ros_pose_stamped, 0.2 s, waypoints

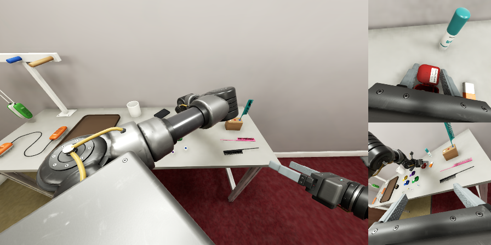R 464 -35 225, 30 84 -45, 77 -49 -41, 110. L 636 484 16, 65 22 -73, 32 -95 0, 51. Camera 110 57 578, 54 51 -67, 69 -72 0
right_pose: {position: {x: 0.4635, y: -0.0352, z: 0.2250}, orientation: {x: -0.791, y: -0.312, z: -0.345, w: 0.397}}
right_gripper: {position: 0.1100}
left_pose: {position: {x: 0.6360, y: 0.4838, z: 0.0156}, orientation: {x: -0.917, y: -0.152, z: -0.363, w: 0.060}}
left_gripper: {position: 0.0515}

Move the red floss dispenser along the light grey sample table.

right_pose: {position: {x: 0.4709, y: -0.0211, z: 0.2200}, orientation: {x: -0.792, y: -0.312, z: -0.345, w: 0.397}}
right_gripper: {position: 0.0700}
left_pose: {position: {x: 0.6322, y: 0.4733, z: 0.0256}, orientation: {x: -0.923, y: -0.114, z: -0.365, w: 0.045}}
left_gripper: {position: 0.0476}
